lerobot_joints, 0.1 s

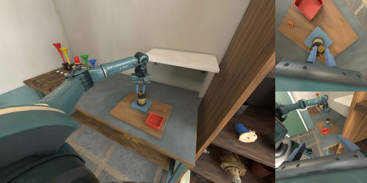R joints 32 56 4 114 -58 87 -39, 383 -227 356, 13 89 -43, 99 -11 7, 110. L joints 78 46 -72 75 -101 97 -118, 549 325 150, 0 1 -100, -57 82 0, 27. Torso joints 445. Base. Head 34 36. Camera 102 48 535, 67 45 -59, 55 -83 0
{"right_j1.pos": 32.0, "right_j2.pos": 56.5, "right_j3.pos": 4.1, "right_j4.pos": 114.1, "right_j5.pos": -57.8, "right_j6.pos": 87.4, "right_j7.pos": -39.2, "right_grip.pos": 100, "left_j1.pos": 78.3, "left_j2.pos": 46.4, "left_j3.pos": -72.4, "left_j4.pos": 75.0, "left_j5.pos": -100.5, "left_j6.pos": 96.8, "left_j7.pos": -118.3, "left_grip.pos": 24, "t1.pos": 445.0, "forward.pos": 0.0, "left.pos": 0.0, "turn_left.pos": 0.0, "pan.pos": 33.6, "tilt.pos": 36.2}

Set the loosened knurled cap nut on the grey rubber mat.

{"right_j1.pos": 32.0, "right_j2.pos": 56.5, "right_j3.pos": 4.1, "right_j4.pos": 114.1, "right_j5.pos": -57.8, "right_j6.pos": 87.4, "right_j7.pos": -39.2, "right_grip.pos": 100, "left_j1.pos": 79.2, "left_j2.pos": 46.3, "left_j3.pos": -73.7, "left_j4.pos": 74.6, "left_j5.pos": -99.7, "left_j6.pos": 96.5, "left_j7.pos": -147.4, "left_grip.pos": 24, "t1.pos": 445.0, "forward.pos": 0.0, "left.pos": 0.0, "turn_left.pos": 0.0, "pan.pos": 33.6, "tilt.pos": 36.2}
